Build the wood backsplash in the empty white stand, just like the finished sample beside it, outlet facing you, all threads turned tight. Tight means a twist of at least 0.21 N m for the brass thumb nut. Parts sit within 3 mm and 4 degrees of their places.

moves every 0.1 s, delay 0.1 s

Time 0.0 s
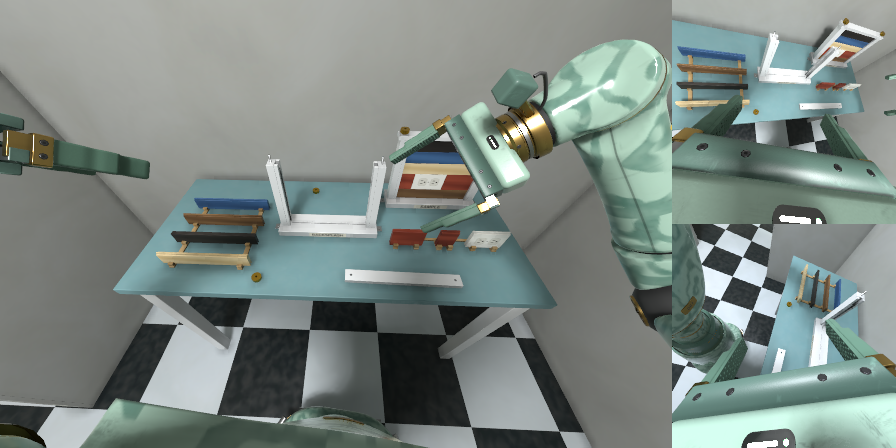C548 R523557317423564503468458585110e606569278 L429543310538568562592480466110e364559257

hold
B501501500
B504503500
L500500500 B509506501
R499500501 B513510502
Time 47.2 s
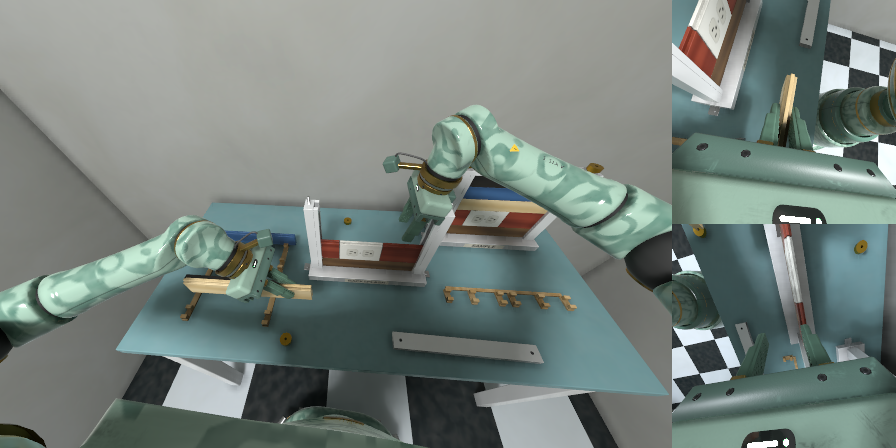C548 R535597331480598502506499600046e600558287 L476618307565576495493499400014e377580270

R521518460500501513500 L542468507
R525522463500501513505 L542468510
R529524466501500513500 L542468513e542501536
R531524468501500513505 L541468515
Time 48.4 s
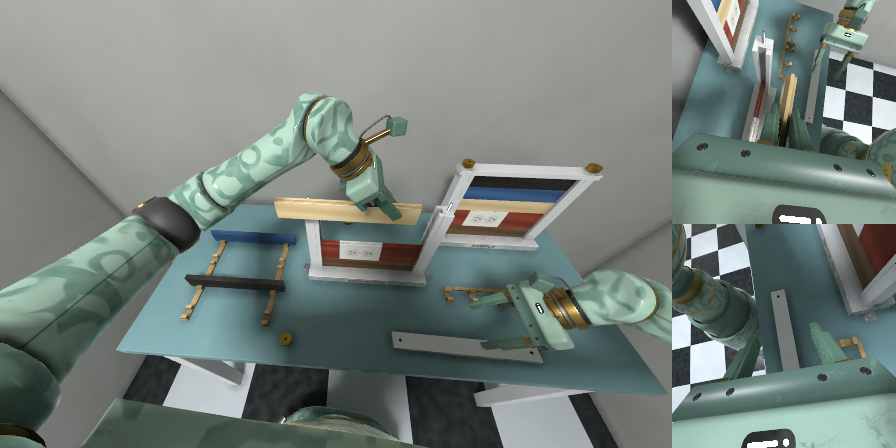C548 R572630291431572506509500600071e633560225 L532577331564576494492499400014e435565312

R505534495 L537479525e543477505
R501526498 L534489523
R500513499 L520504515
R499503499 L506516507
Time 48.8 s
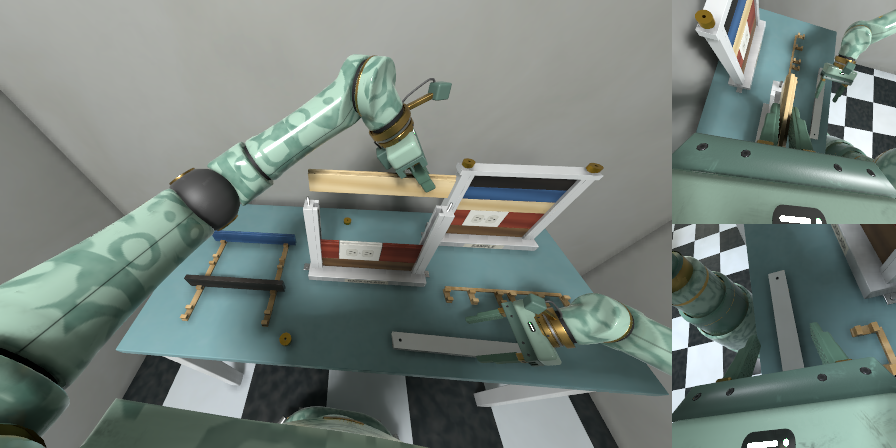C548 R574642289429570506509500600071e631566225 L546572340564576494492499400014e450557313

L500514502
hold
L499500500
hold
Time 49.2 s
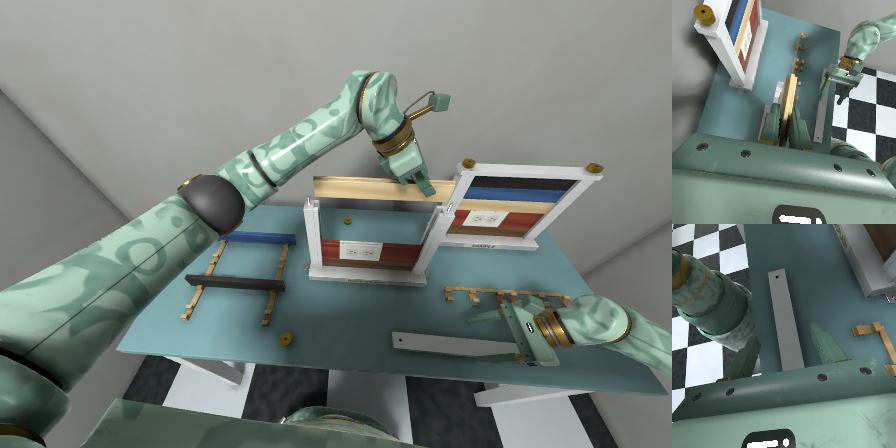C548 R574642289429570506509500600071e631566226 L546576341565576495493500400014e450560312

L499501500
L499510499
L499521499500500501500
L499524500
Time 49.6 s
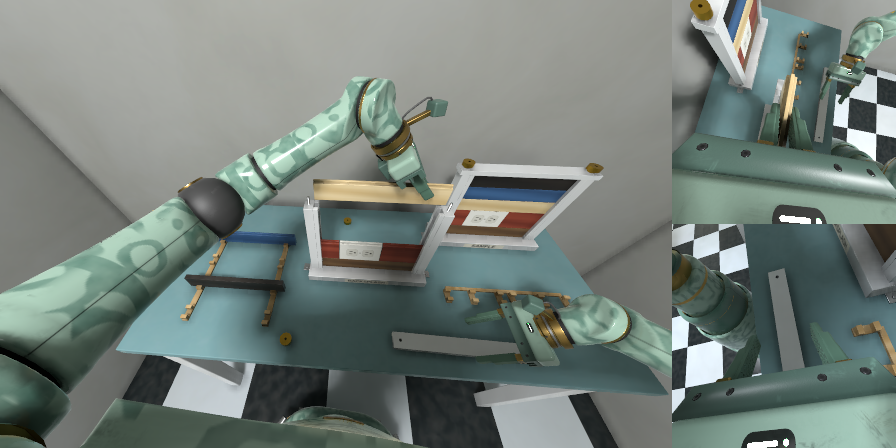C548 R574642289429570506509500600071e631566226 L546581341565576495493500400014e450562312

L500525500
R500500499 L500533499
L499543499
L499548500e500528488
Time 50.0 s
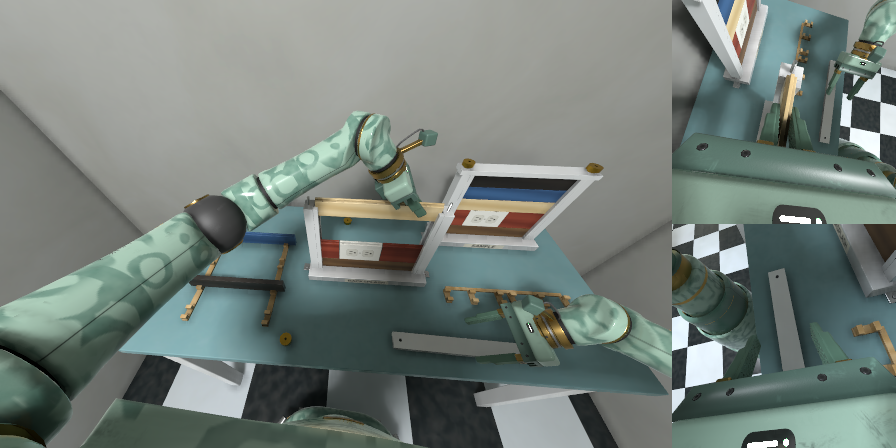C548 R574642289429570506509500600071e631566226 L546596341565576495493499400014e449570309

L499548500
L500540499
L500530500
L499521500
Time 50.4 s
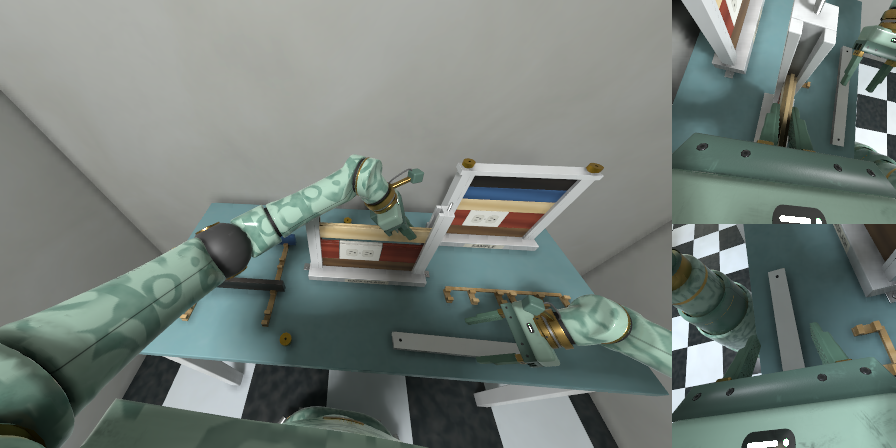C548 R574642289429570506509500600071e631566226 L546614341565576495493499400014e450579304

L499514499
hold
L499502499
hold
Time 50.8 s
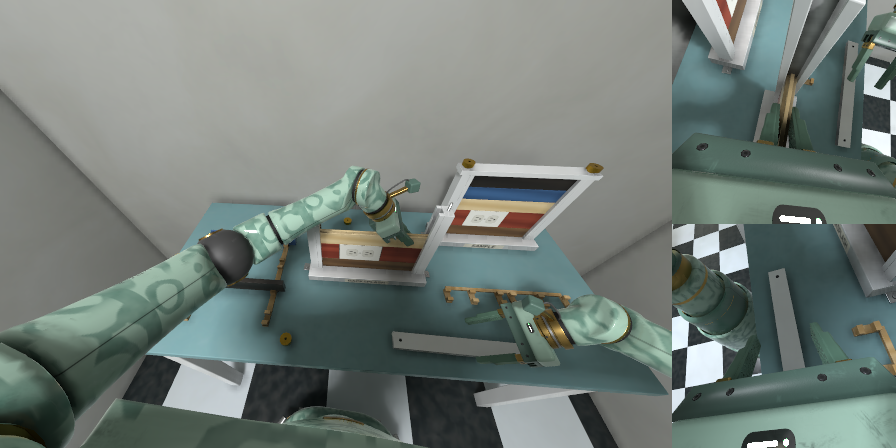C548 R574642289429570506509500600071e631566226 L546617341565576495493500400014e450581304

hold
L500503500500500500523
hold
L500500500
hold
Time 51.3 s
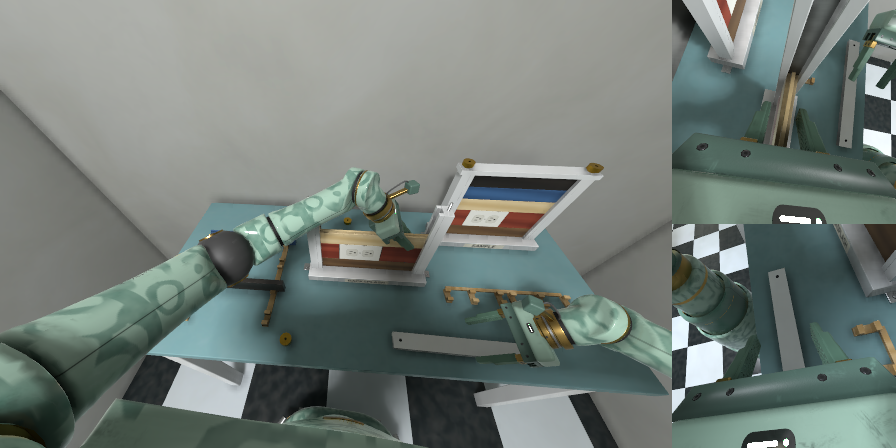C548 R574642289429570506509500600071e631566225 L546618341565576495493500400037e450581303

hold
hold
L500483500
L499466500
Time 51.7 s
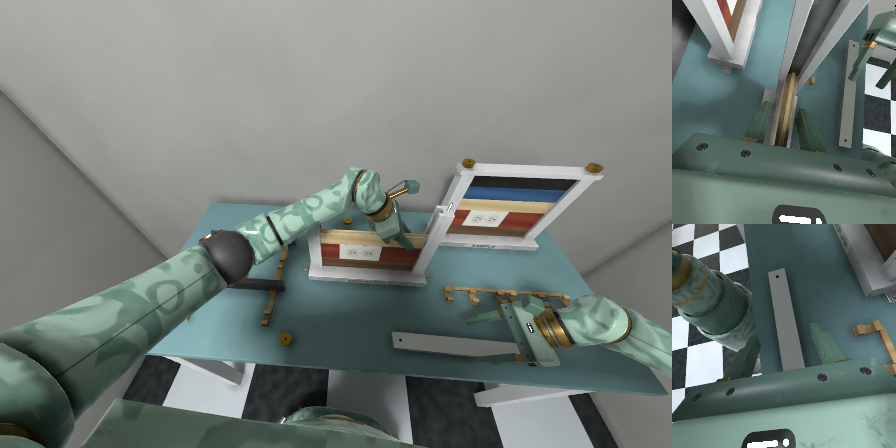C548 R574642289429570506509500600071e631566225 L546615341565576495493500400037e450580304

L497455500
L493450501e495478512
L486450503500500501500e491477511
L477452506500500502500e484475512
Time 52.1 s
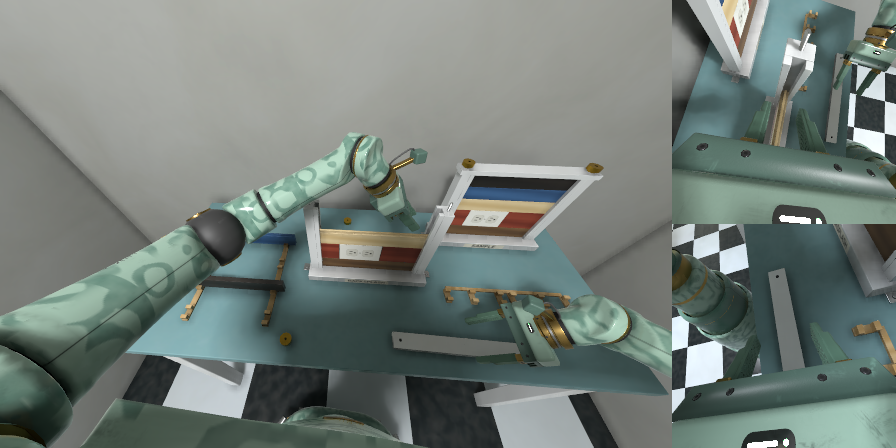C548 R574642289429570506509500600071e631566226 L543594342564576496493500400037e446571309

L467461509e478478511
L459469512499500502503e471482507
L453479514500500502500
L450488514500501503500
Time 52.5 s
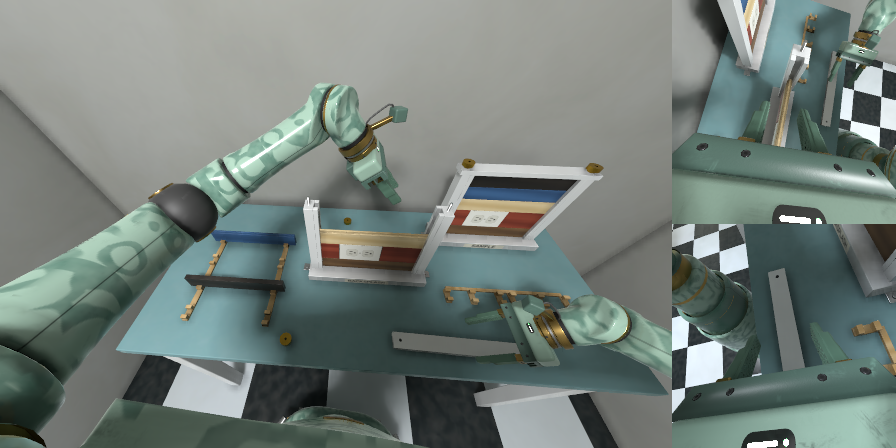C548 R574642289429570506509500600071e631566226 L526580347562578496493500400040e434563313

L448495515500501503500
L447499515500500503500
L447500515500500503500
L448500515500500503503e471495494
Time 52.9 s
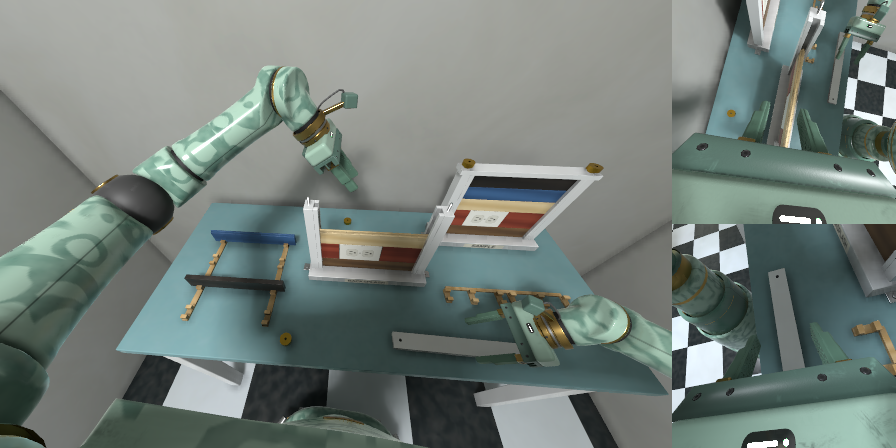C548 R574642289429570506509500600071e631566226 L503579354558581496493500400040e418559311

L448501516500500503500
L447502516500500503500
L447503515500500503500
L448506514500500503500
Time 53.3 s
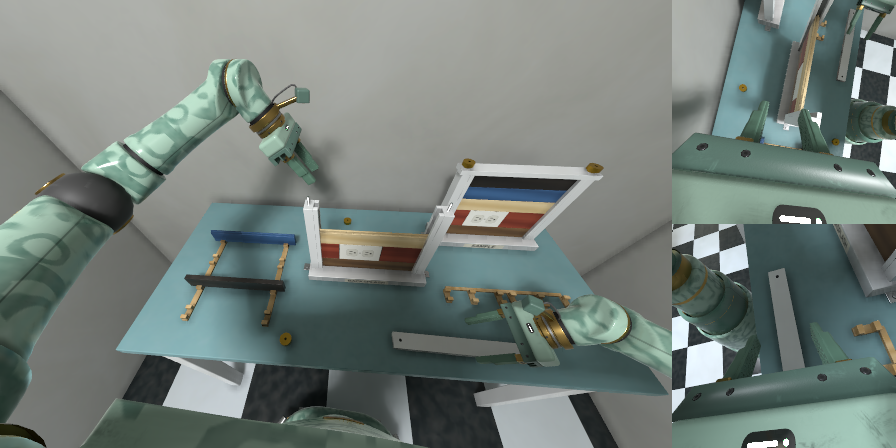C548 R574642289429570506509500600071e631566226 L479580361555583496493500400043e406556308

L451513514500500503500
L454521514500500503503
L460532512500500503500
L468540509
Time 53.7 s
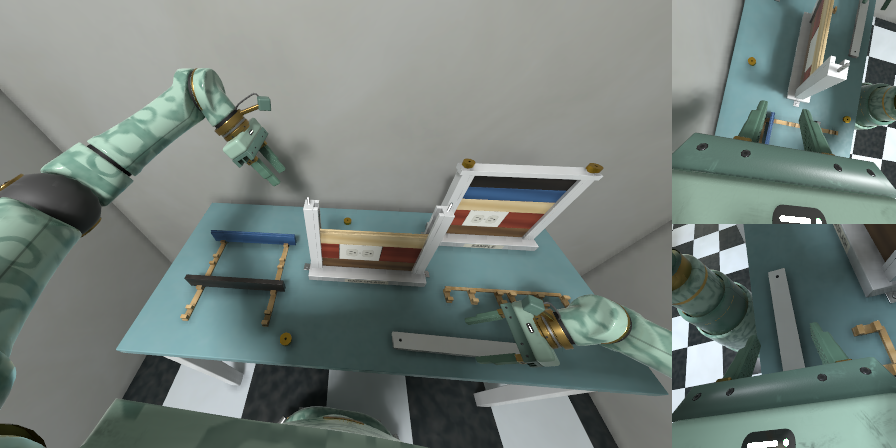C548 R574642289429570506509500600071e631566226 L459590367552586496493500400046e400555305

L478546506
L486551503500500501500
L493553501e507525496
L498553501501500501500e510526496
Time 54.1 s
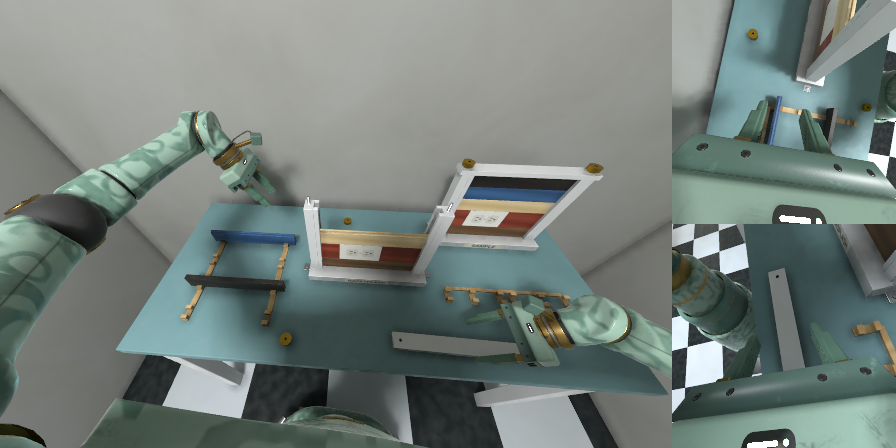C548 R574642289429570506509500600071e631566226 L452612369551586496493500400046e401564303

L499553500
L500550499
L500541500
L500529500
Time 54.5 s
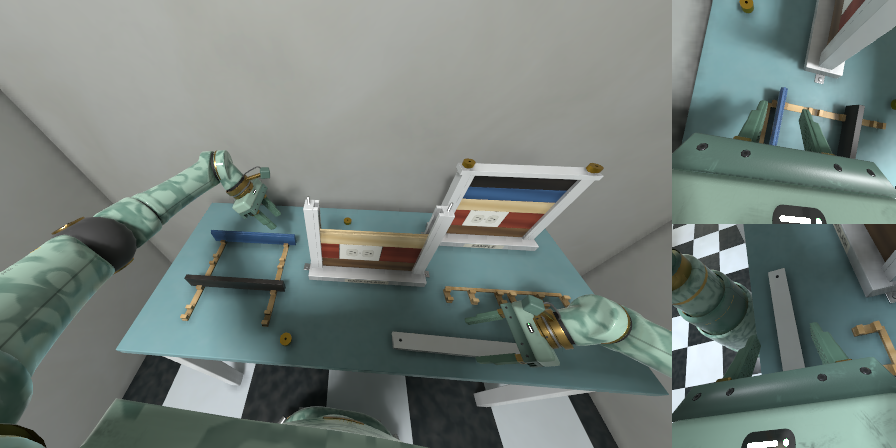C548 R574642289429570506509500600071e631566226 L452633369551586496493500400046e407573302

L500515500
hold
hold
hold
L500509500500500500497
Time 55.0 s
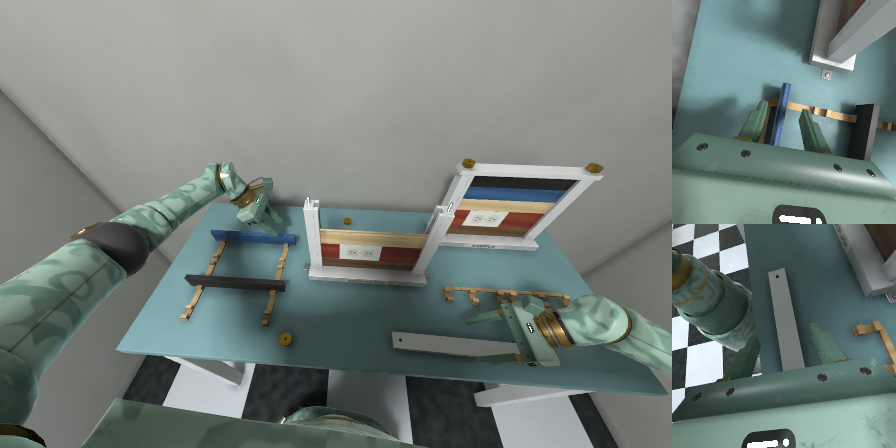C548 R574642289429570506509500600071e631566226 L452637369551586497493501400046e408575302

L500519499500500500490
L500523499
L500523500500500500495
L500521500
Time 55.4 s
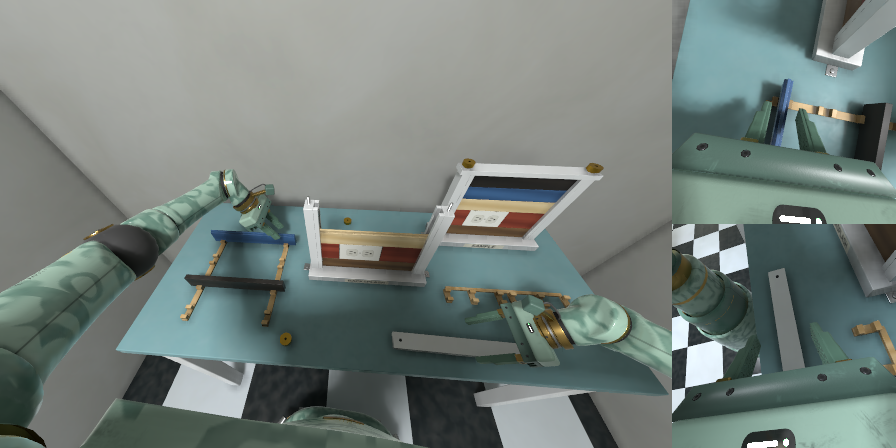C548 R574642289429570506509500600071e631566226 L452646369551586497493500400030e414577303

L500517500
L500510500
hold
hold
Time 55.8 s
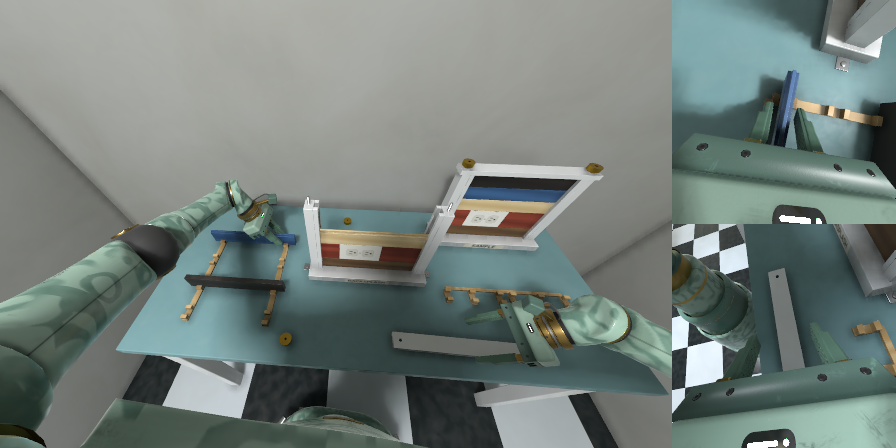C548 R574642289429570506509500600071e631566225 L452652369551586497493500400031e419578304

L500499499500500500470
hold
hold
hold
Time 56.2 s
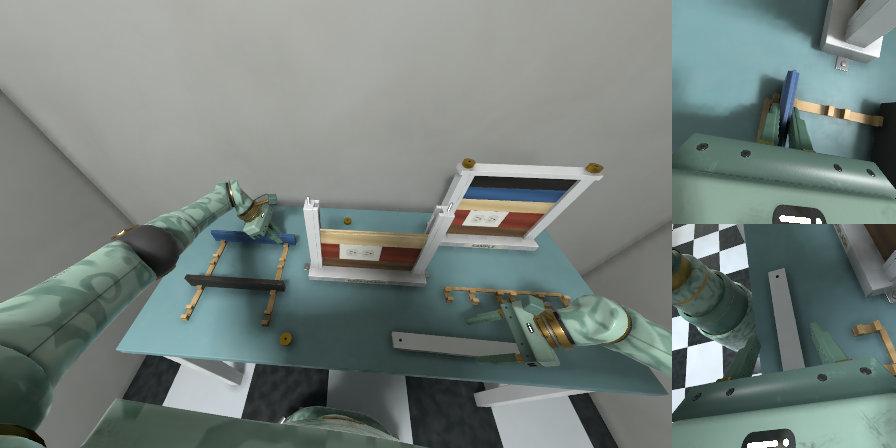C548 R574642289429570506509500600071e631566226 L452652369551586497493500400014e418578304

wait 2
L500483500
L502466500
L509456497
L518452493
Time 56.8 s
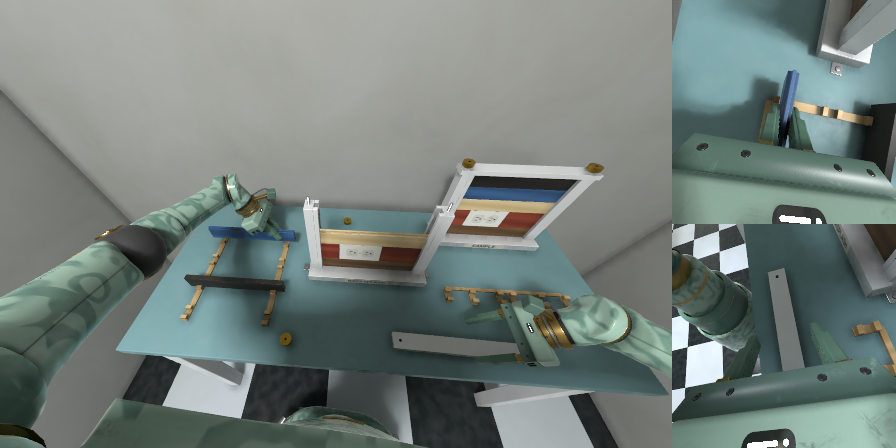C548 R574642289429570506509500600071e632566225 L453642369551586497493500400014e409575302

L524452492e485490498
L528452491
L529453491
L529453491
